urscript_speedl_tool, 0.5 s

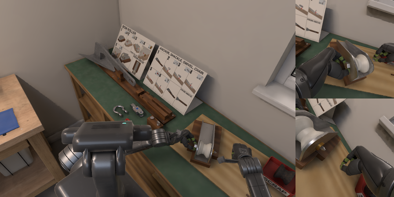R 432 866 506, 13 97 20, 23 -23 95, 0, tips 15 38 124, 17 52 126, 7 45 62, -10 43 56, -22 42 51. L 245 855 562, 71 64 -29, -38 0 -93, 10, tips 15 -30 124, 15 -64 126, 7 -46 63, -11 -43 55, -22 -42 50. Base. Camera 941, 1 69 73, 100 -1 0

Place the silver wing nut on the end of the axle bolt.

speedl(in_tool([0.025, -0.006, -0.022, -0.06, 0.70, 0.20]), a=5) # right
rq_move(255) # right
set_thumb([0.000, 0.000, 0.000]) # right
set_index([0.000, 0.000, 0.000]) # right
set_middle([0.000, 0.000, 0.000]) # right
set_ring([0.000, 0.000, 0.000]) # right
set_little([0.000, 0.000, 0.000]) # right
speedl(in_tool([0.000, 0.000, 0.000, 0.00, 0.00, 0.00]), a=5) # left
rq_move(255) # left
set_thumb([0.000, 0.000, 0.000]) # left
set_index([0.000, 0.000, 0.000]) # left
set_middle([0.000, 0.000, 0.000]) # left
set_ring([0.000, 0.000, 0.000]) # left
set_little([0.000, 0.000, 0.000]) # left
set_base([0.000, 0.000, 0.000])
